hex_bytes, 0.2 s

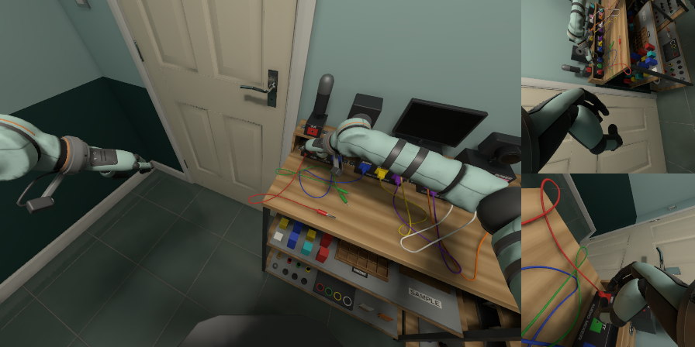R 182 452 474, 26 90 34, -81 1 59, 9, tips 14 24 90, 15 55 91, 5 37 62. L -292 340 298, -17 90 40, -93 -1 -37, 10, tips 14 -23 90, 15 -56 91, 6 -37 62. Base. Head 0 41. Camera 1366, 0 75 66, 100 0 0

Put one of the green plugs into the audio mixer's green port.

8087347D5917807A5BDF8800800800800800800800800800800800800800800800DDF800800800800800800800800800800800800800800
